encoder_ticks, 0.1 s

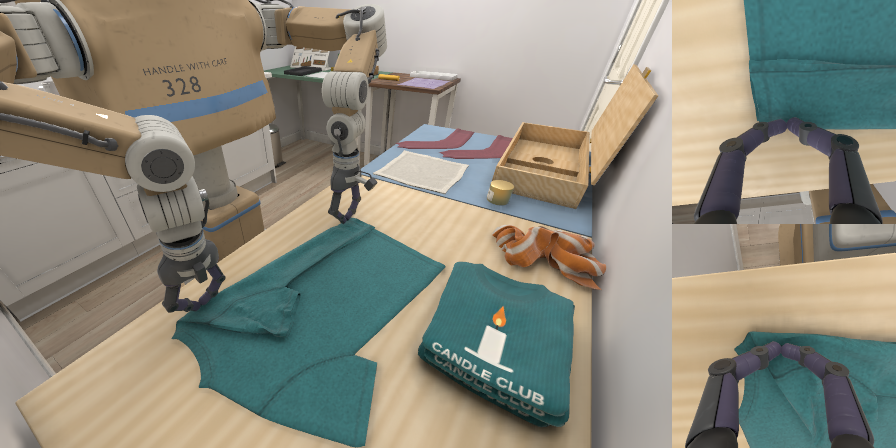R joints 92 35 -118 105 -66 5 75, 312 -267 30, -19 3 -98, 13 99 0, 0, tips 0 -11 141, 0 4 139. L joints 92 6 -117 88 -64 2 -106, 379 117 27, 0 1 -100, -14 -99 -1, 0, tips 0 11 142, 0 -4 140. Torso joints 518. Base. Camera 740 -439 468, -48 67 -57, 82 57 -1
3099,2451,706,3239,1296,2107,2906,0,0,-11,141,0,4,139,3090,2119,722,3044,1321,2066,839,0,0,11,142,0,-4,140,518,0,0,2048

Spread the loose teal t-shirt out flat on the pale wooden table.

3110,2455,709,3246,1291,2112,2891,32,0,-24,146,0,24,147,3099,2119,729,3049,1309,2067,861,31,0,24,146,0,-24,147,518,0,0,2048
